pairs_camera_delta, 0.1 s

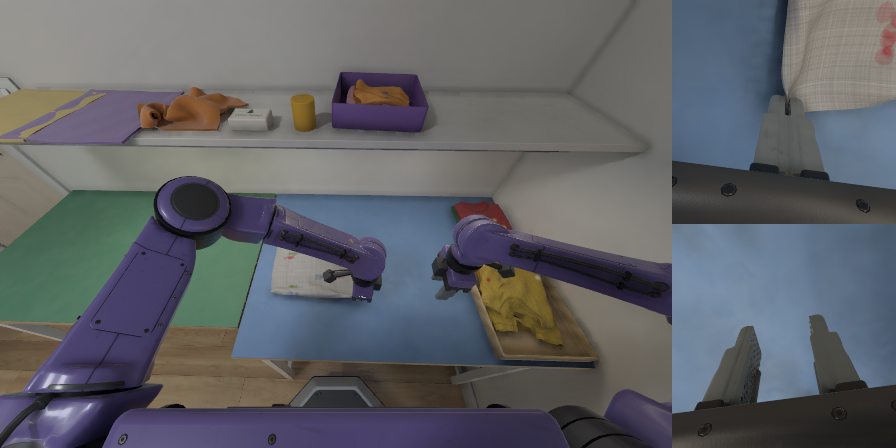R 270 161 580, 0 64 77, -9 76 -64, 42. L 69 208 653, 0 65 76, 12 -76 64, 2. Base. Head 0 50. Camera 660, 0 -64 -77

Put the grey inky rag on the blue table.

R: position x=+0 y=+0 z=+0 | L: position x=+3 y=+5 z=+1 rotation rx=+0.0 ry=-0.8 rz=-1.0 grip=-2 | base forward=+0 left=+0 turn_left=+0.0
